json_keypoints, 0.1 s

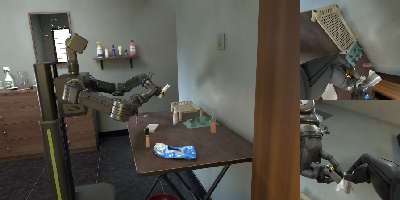R 575 -26 978, 85 42 -32, 34 2 94, 0, tips 13 33 105, 14 45 106, 5 36 58, -8 35 51, -18 34 46. L 593 12 967, 25 -97 -8, -61 -22 76, 14, tips 12 -24 104, 20 -51 105, 5 -51 104, -9 -36 47, -18 -35 43. Base. Camera 297 -1436 1252, 14 97 -22, 99 -16 -6
{"right": {"points": [473.1, -75.8, 1016.0, 572.1, -26.1, 968.7, 578.8, -25.6, 987.6], "thumb": [13.3, 33.3, 105.3], "index": [13.6, 44.9, 106.0], "middle": [5.3, 36.4, 57.8], "ring": [-8.3, 34.8, 51.3], "little": [-17.9, 33.9, 46.3]}, "left": {"points": [562.8, 127.8, 976.7, 582.4, 8.3, 980.3, 603.0, 15.7, 954.4], "thumb": [11.9, -24.4, 104.2], "index": [19.7, -50.8, 105.1], "middle": [5.1, -51.0, 104.4], "ring": [-8.7, -36.1, 47.3], "little": [-18.3, -35.0, 43.2]}, "base": [0.0, 0.0, 0.000]}

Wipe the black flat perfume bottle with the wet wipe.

{"right": {"points": [485.0, -76.5, 1023.4, 584.0, -26.8, 976.0, 590.7, -26.3, 994.8], "thumb": [12.8, 41.1, 102.9], "index": [14.7, 37.2, 104.0], "middle": [5.3, 36.4, 58.2], "ring": [-8.4, 35.0, 51.2], "little": [-17.5, 33.9, 46.2]}, "left": {"points": [563.0, 127.9, 976.7, 586.7, 9.8, 975.2, 598.9, 14.2, 959.9], "thumb": [13.9, -42.4, 98.2], "index": [18.4, -43.2, 102.5], "middle": [4.9, -40.9, 100.4], "ring": [-9.0, -35.6, 47.0], "little": [-17.8, -34.2, 43.7]}, "base": [0.0, 0.1, 0.000]}
